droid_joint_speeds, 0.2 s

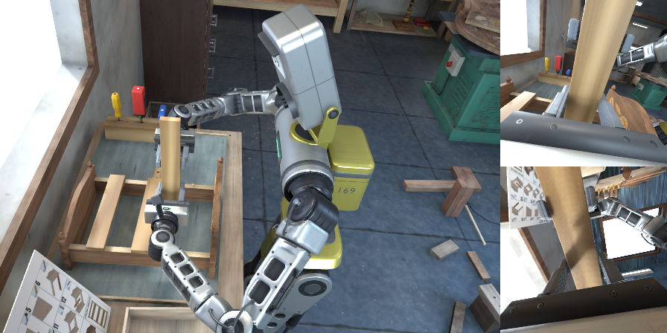R joints 41 46 -46 115 132 -41 115, 389 -7 356, 0 100 1, -100 0 0, 55. L joints 39 44 -58 107 139 -39 -84, 389 -5 266, -1 -100 -3, -100 1 0, 50. Torso joints 467. Base. Camera 285 884 1166, -9 -74 -67, -99 2 11

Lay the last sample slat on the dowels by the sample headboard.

[0.00, 0.00, 0.00, 0.00, 0.00, 0.00, 0.00, 0.38, 0.00, 0.00, 0.00, 0.00, 0.00, 0.00, 0.00, 0.64, 0.000, 0.000, 0.000, 0.00]
